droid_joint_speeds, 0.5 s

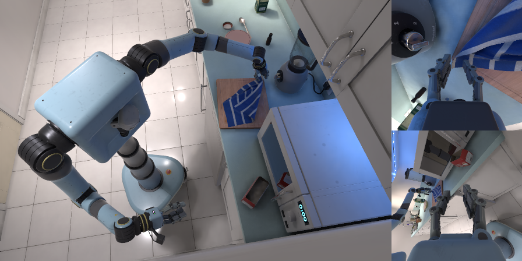R joints 2 9 121 -118 74 13, 453 -89 177, 48 80 -36, 29 -53 -79, 30. L joints -1 69 64 59 -63 -51, 360 787 52, 18 30 -94, -48 -80 -35, 28. Torso joints 562. Camera 592 -163 1147, -28 36 -89, 81 59 -2

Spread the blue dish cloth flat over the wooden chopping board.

[0.00, 0.00, 0.00, 0.00, 0.00, 0.00, 0.71, -0.26, 0.14, 0.66, -0.37, -0.21, 1.11, 0.73, 0.000]
